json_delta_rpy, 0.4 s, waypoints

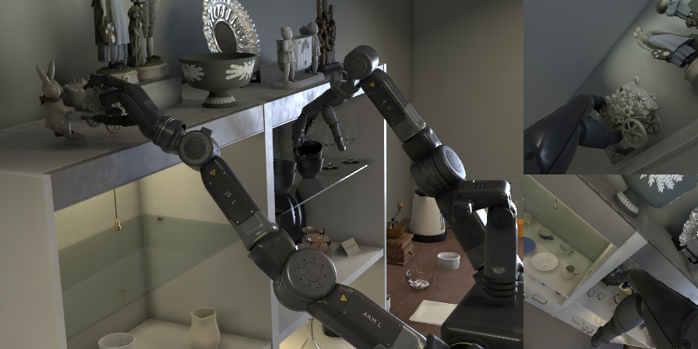R 479 -222 1582, 0 0 -100, 100 0 0, 96, tips 15 -12 123, 21 106 124, 4 106 125, -13 107 122, -28 104 102. L 688 315 1742, 97 17 -17, -17 1 -98, 54, tips 20 -32 127, 23 -111 122, 3 -92 128, -10 -40 66, -21 -39 60. Camera -378 1616 2008, 47 -85 -24, -88 -47 -4

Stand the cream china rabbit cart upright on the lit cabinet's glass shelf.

{"right": {"position": {"x": 0.5, "y": -1.2, "z": -0.7}}, "left": {"position": {"x": 0.8, "y": -1.6, "z": 0.0}, "rotation": {"roll": 0.1, "pitch": -0.2, "yaw": -0.1}, "grip": 0.42, "thumb": {"thumb_x": 0.9, "thumb_y": -22.4, "thumb_z": -7.3}, "index": {"index_x": -0.9, "index_y": 5.3, "index_z": 2.1}, "middle": {"middle_x": 1.0, "middle_y": 9.9, "middle_z": 0.0}, "ring": {"ring_x": -0.1, "ring_y": 0.6, "ring_z": 0.0}, "little": {"little_x": 0.1, "little_y": 0.0, "little_z": 0.8}}}
